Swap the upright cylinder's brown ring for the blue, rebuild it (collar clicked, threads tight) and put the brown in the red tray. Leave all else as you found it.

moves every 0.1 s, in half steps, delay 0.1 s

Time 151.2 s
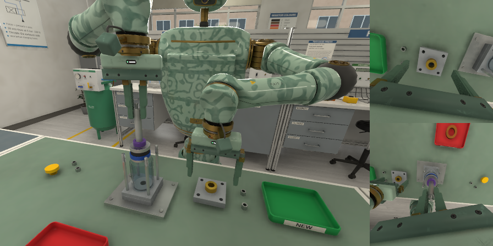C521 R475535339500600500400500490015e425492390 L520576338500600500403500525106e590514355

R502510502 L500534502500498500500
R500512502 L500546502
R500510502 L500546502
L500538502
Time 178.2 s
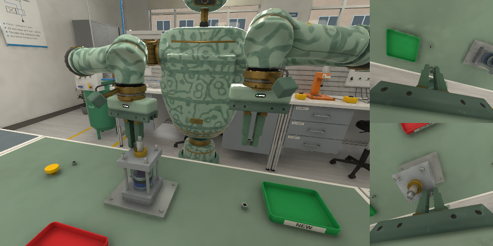C521 R470558348500600500401500516012e416509396 L538548335500600500402500519012e606495358

R500498502502398502500e508530502
R500498502502398502500 L500498502
R500498502502398500500
R500498502502396500500
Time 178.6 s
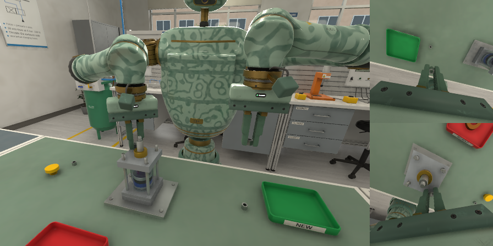C521 R470558348500600500418500443012e418515396 L539548335500600500402500519012e606495358

R500500502500396500500e510530502
R500500502500398500500
R500500502500406500510e512530501 L498498500
R500500502500440500509 L484500499
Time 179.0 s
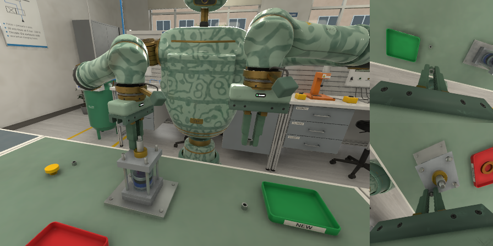C521 R470558348500600500479500402022e420521397 L538548335500600500402500519012e606495358

L464500498
R500498502500496502500 L438502497
R500496502 L416502496
R500482500 L404502495
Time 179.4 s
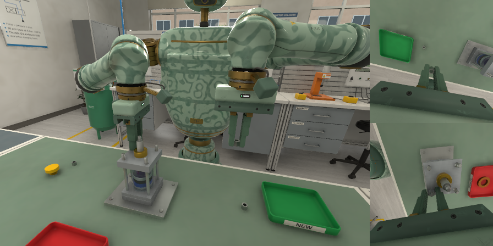C521 R470558348499600500489500401021e420521397 L526548333501600501402500519012e594495355

R496468502 L400502493
R484466507 L400502493
R467474514500498498507 L400502493
R441500525 L400502493
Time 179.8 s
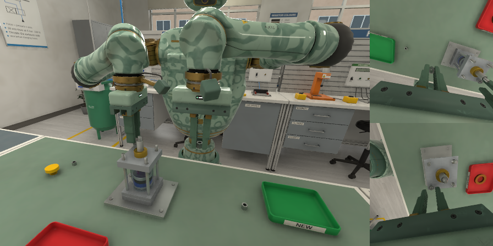C521 R467552349500600500489499401028e416516398 L504549331501600501402500519012e572495353

R421524532502496500500e449528553 L400502493498500502500
R412536536502494500500e449540563 L408500495
R412538536500494500500 L420500496
R412538536500494500500 L442500497
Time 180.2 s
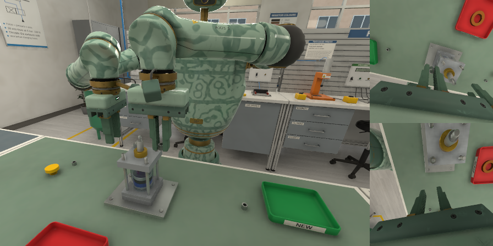C521 R448559356500600500493500400028e405523411 L485549329500600501402500519012e551496358

R412538536500494500500 L464500498
R412538536500494502500e467530570 L486500499
R412538536500494502500e473530569 L496500500
R410540535502494500500
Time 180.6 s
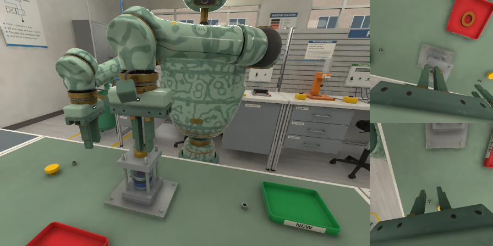C521 R429567363500600499498499400028e397530426 L480550329500600500402500519012e545496360

R412540534502494500500
R421542532500494500500
R437542527
R463538516500498502500
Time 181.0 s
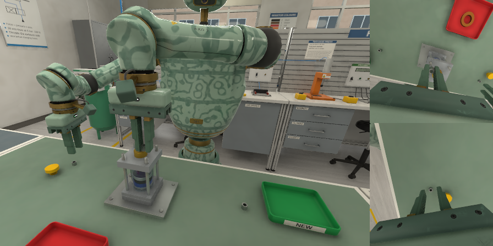C521 R411577369501600500501500400028e394533439 L480550329500600500402500519012e545496360

R484528507
R496514500
R500504500
hold
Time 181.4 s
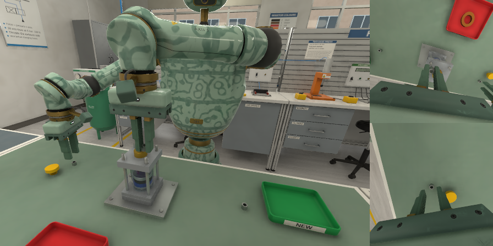C521 R409581370500600500502500400028e394535440 L480550329500600500402500519012e545496360

hold
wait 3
L502512500
L502526500
L502526500
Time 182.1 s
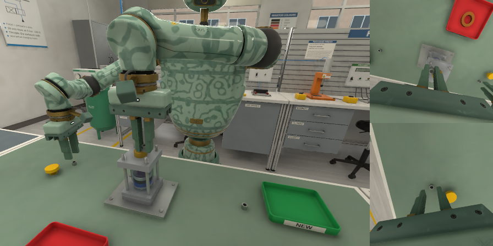C521 R409581370500600500502500400028e394535440 L480552329500600500402500519012e545498360

L500518502
L500510502
hold
hold
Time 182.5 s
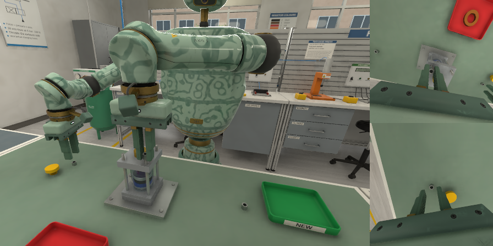C521 R409581370500600500502500400028e394535440 L480555329500600500402500519012e545499360

hold
L500506502
L500512502500508500500
L500510502500546500500
L500504502500588500500
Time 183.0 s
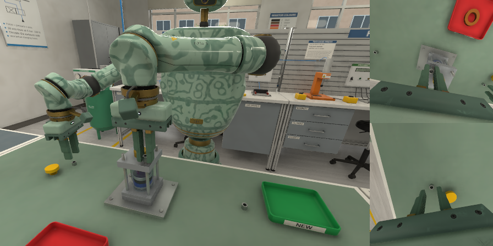C521 R409581370500600500502500400028e394535440 L480557329500600500403500526012e545501360

L500502502500608500500
L500502502500604500500
L500502502500566500500
hold
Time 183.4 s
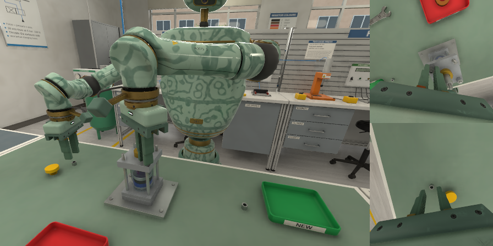C521 R409581370500600500502500400028e394535440 L480557329500600500445500583012e545504360

L500502502500504500500
hold
R500502500 L500502502500500500510
R502520500500498500500e510518502 L500502502500500500503
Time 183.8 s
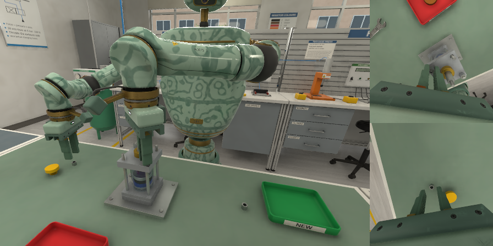C521 R409581370500600500502500400028e394535440 L480557329500600500448500586012e545504360

R502538498e516528503
R502542500e516526505
R500532500 L504498502
R500516502 L516500503
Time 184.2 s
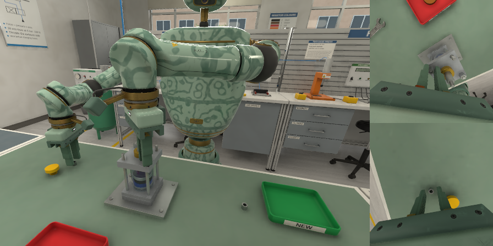C521 R409588370500600500502500400028e397540441 L480558329500600500448500586015e545505360

R500504502498500500472 L526504507
L519502511
L501500512
L470498497
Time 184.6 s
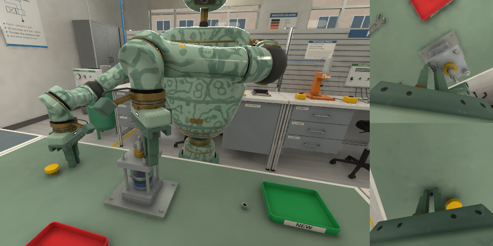C521 R409589370500600500502500400012e397541441 L483558331500600500448500586015e550505359

R500496500 L451498480
R500480500 L463498478
R500458500 L493498486
R510428498500498500500 L530498503
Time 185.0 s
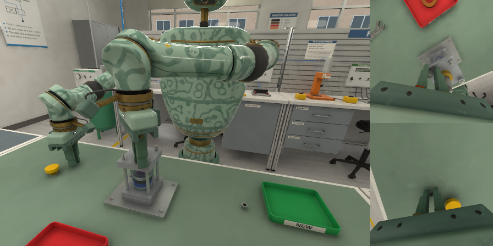C521 R409587370500600499502499400012e396538441 L477558327501600500448500586015e539504363

R520404493502494500500 L549500520
R524394491502492500500 L537500524500500500500
R527392489500492500500 L509500518
R525396489500492500500 L472498497
